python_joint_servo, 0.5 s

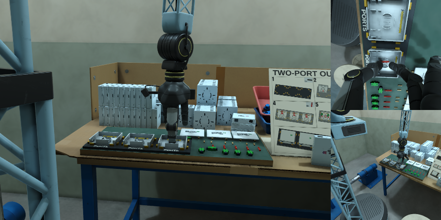R joints 3 72 2 112 17 -5 -41, 558 -14 58, 0 1 -100, 93 36 0, 15, tips 0 -20 176, 30 118 162, 0 18 178, -30 124 157. Torso joints 798. Base. Camera -257 -421 339, 86 46 -21, 47 -88 1
arm.servo_j([0.061, 1.265, 0.030, 1.952, 0.288, -0.080, -0.707])
arm.gripper.move(0.015)
arm.move_thumb(0.000, -0.020, 0.176)
arm.move_index(0.030, 0.118, 0.162)
arm.move_middle(0.000, 0.018, 0.178)
arm.move_ring(-0.030, 0.124, 0.157)
torso.move(0.798)
base.move(0.000, 0.000, 0.000)

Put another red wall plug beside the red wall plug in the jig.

arm.servo_j([0.060, 1.258, 0.030, 1.957, 0.288, -0.078, -0.707])
arm.gripper.move(0.018)
arm.move_thumb(0.000, -0.021, 0.176)
arm.move_index(0.030, 0.126, 0.157)
arm.move_middle(0.000, 0.019, 0.178)
arm.move_ring(-0.030, 0.125, 0.156)
